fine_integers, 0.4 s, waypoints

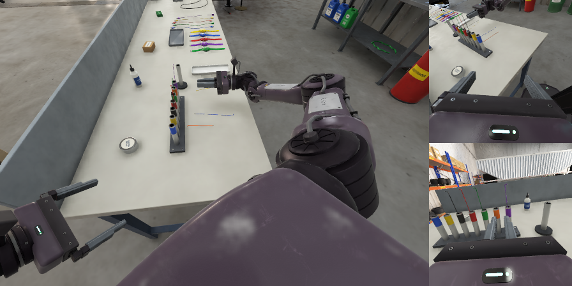R 599 -456 127, 68 73 -2, 73 -68 -2, 16. L 358 44 168, 12 -82 -56, -97 1 -23, 110. Camera 106 -54 549, 42 -42 -81, -71 -71 0
59881,-45570,12662,-17557,-7499,-17056,1553,35795,4357,16799,15797,-18015,10704,11000

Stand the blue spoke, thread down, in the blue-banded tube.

48632,-48368,6869,-22561,-8757,-13245,1553,35808,4374,16799,15791,-18015,10717,11000
